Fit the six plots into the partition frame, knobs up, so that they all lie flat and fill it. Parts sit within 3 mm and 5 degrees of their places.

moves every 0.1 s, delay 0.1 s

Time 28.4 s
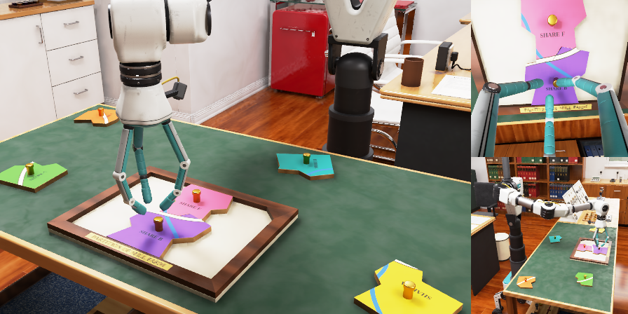C524 R460599430499600499542500409026t500481699i517510700m483510699e469527523

R441493548
R440497549e465499539
R440498549e468496539
R439498549
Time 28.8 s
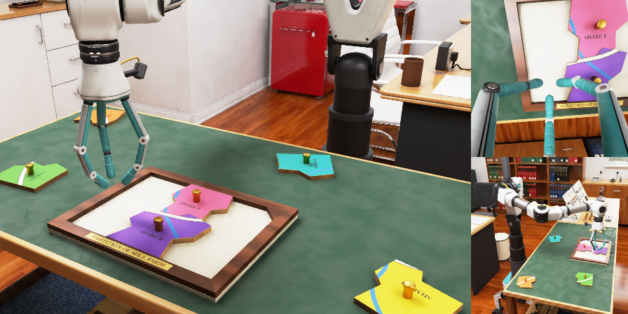C524 R441596444500600499542500409026t500481699i517510700m483510699e455527536

R439498549
R439498549
R439499549
R439499549
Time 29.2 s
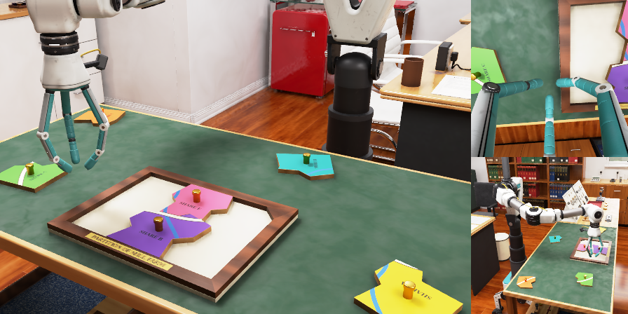C524 R421596459500600499542500409026t500481699i517510700m483510699e446526549

R440503549
R442507547e489495520
R449514541e494500514
R459517533e497502506
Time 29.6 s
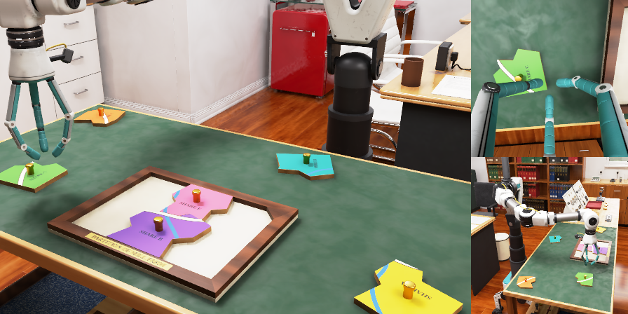C524 R401597475500600500542499409026t500481699i517510700m483510699e441525559

R475515521e500503501
Re501502498
hold
hold
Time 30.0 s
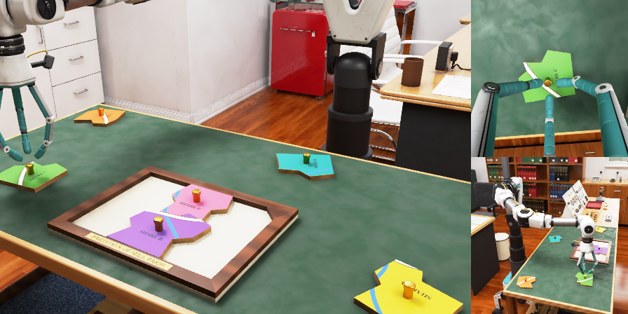C524 R390602483500600500542500409026t500481699i517510700m483510699e440525561

R502498501
hold
R502499501
R502507501
R502516501
